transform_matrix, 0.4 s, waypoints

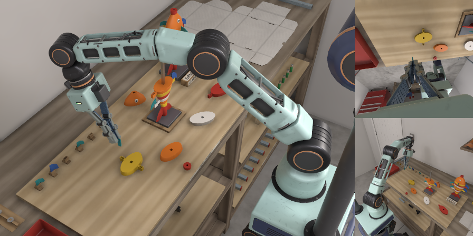R 520 190 221, -36 -4 -93, 13 -99 0, 2. Base. Camera -76 821 1121, 37 -61 -70, -85 -52 0
matrix: 0.924 0.133 -0.358 0.520 0.126 -0.991 -0.044 0.190 -0.360 -0.005 -0.933 0.221; gripper: 0.002
base: 0.000 0.000 0.000

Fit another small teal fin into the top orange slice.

matrix: 0.780 0.550 -0.300 0.532 0.514 -0.835 -0.195 0.115 -0.358 -0.002 -0.934 0.220; gripper: 0.000
